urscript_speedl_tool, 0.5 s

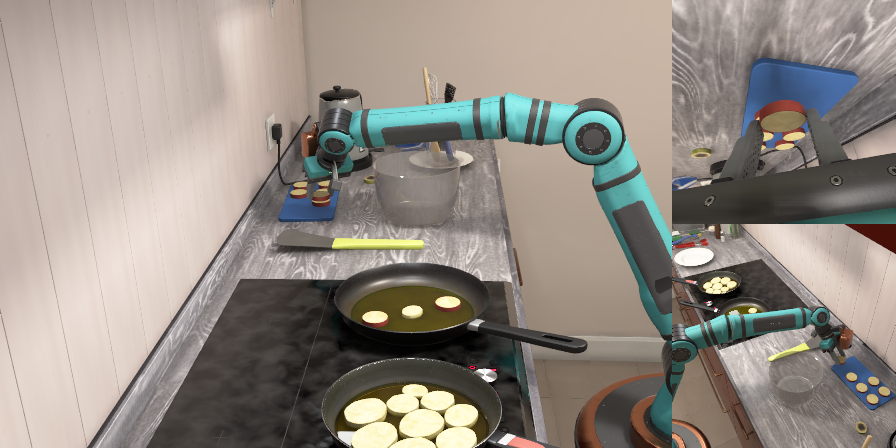R -73 651 1874, -24 82 53, -91 -1 -40, 46. Camera 717, -2 37 93, 100 5 0

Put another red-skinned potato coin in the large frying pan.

speedl(in_tool([0.100, 0.038, -0.198, -0.17, 0.00, -0.24]), a=5)
rq_move(150)
